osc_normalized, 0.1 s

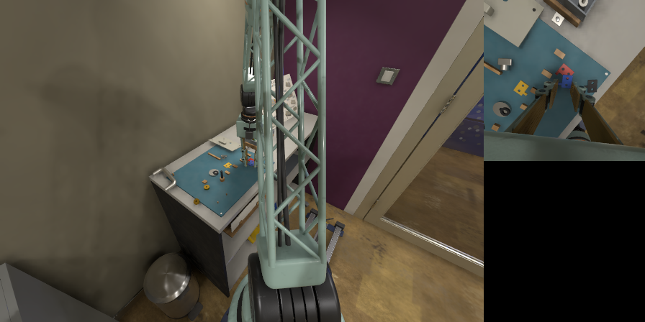R 426 -462 27, -2 -1 -100, -90 -44 2, 35. Head -53 39. Camera 31 141 618, 46 -62 -63, -80 -60 0

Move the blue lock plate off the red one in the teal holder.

[0.024, -0.011, 0.042, 0.005, 0.004, 0.081, 0.66, 0.000, 0.000]
